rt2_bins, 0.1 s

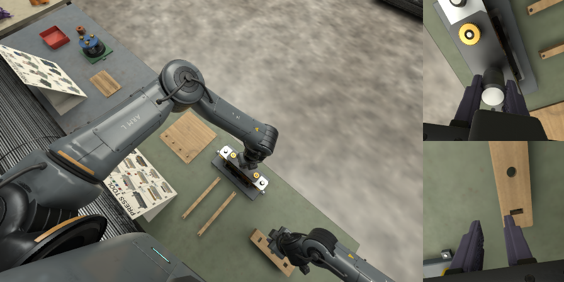R 250 -250 132, 0 0 -100, -99 17 0, 29. L 446 4 180, 0 0 -100, -72 70 0, 31. Base. Camera 207 31 939, 30 20 -93, 56 -83 0

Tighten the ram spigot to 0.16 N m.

0 128 128 128 128 128 128 175 128 128 128 128 128 86 255 128 128 128
